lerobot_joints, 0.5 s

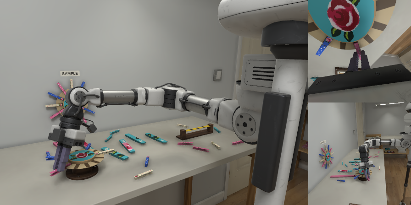R joints 4 91 -86 93 -77 74 149, 604 443 64, -18 34 -92, -88 -48 0, 9. Torso joints 616. Base. Camera -64 541 398, 81 -54 -20, -55 -83 2
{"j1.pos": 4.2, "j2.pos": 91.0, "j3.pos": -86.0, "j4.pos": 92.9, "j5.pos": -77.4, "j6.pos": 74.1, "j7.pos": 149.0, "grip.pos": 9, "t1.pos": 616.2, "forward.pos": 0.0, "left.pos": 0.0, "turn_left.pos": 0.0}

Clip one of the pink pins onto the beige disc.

{"j1.pos": 4.5, "j2.pos": 90.9, "j3.pos": -86.0, "j4.pos": 92.9, "j5.pos": -77.3, "j6.pos": 74.3, "j7.pos": 148.8, "grip.pos": 18, "t1.pos": 616.1, "forward.pos": -0.1, "left.pos": 0.1, "turn_left.pos": 0.0}
